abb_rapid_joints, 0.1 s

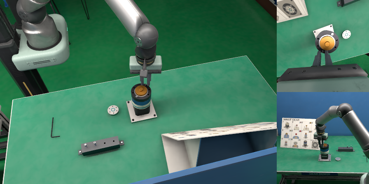R joints 34 38 -17 90 13 54 48, 438 -408 145, 0 0 -100, -97 23 0, 12. Torso joints 522. Camera 291 -962 827, 13 60 -79, 97 -23 -2
MoveAbsJ [34.0,38.1,-17.1,89.6,13.1,54.3,47.9], vmax, fine, tool0;
g_MoveTo 12.1;
Set_torso [522.2];

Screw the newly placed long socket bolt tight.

MoveAbsJ [34.4,38.0,-16.4,89.6,12.6,54.2,45.2], vmax, fine, tool0;
g_MoveTo 0.1;
